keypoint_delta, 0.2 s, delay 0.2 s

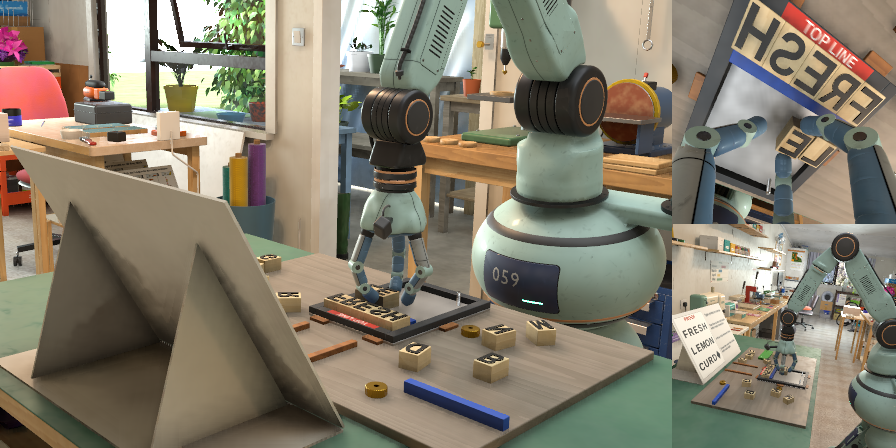R 86 368 1145, 1 100 1, -73 0 69, 39, tips 0 -28 146, 24 13 146, -25 14 146. Base. Camera 412, 0 23 97, 100 -2 0

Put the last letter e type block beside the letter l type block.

R499502501505499494494499504t500495500i502504499m499504499
